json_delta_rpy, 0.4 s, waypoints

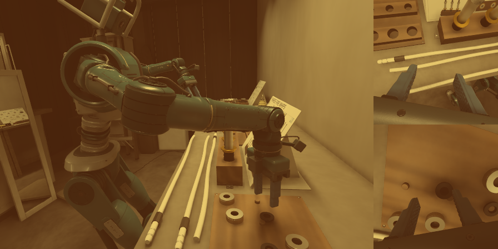R 477 -381 62, 0 1 -100, 20 -98 -1, 54. L 407 280 264, 37 -31 -87, -63 -78 1, 60. Base. Camera 229 -871 388, 10 97 -23, 99 -12 -7

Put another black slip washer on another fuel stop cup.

{"right": {"position": {"x": -3.7, "y": -17.6, "z": -9.2}, "rotation": {"roll": -0.1, "pitch": -0.1, "yaw": -0.1}}, "left": {"position": {"x": 0.1, "y": 0.2, "z": -0.1}, "rotation": {"roll": 0.0, "pitch": 0.1, "yaw": 0.1}}, "base": {"forward": 0.3, "left": 0.1, "turn_left": 0.0}}
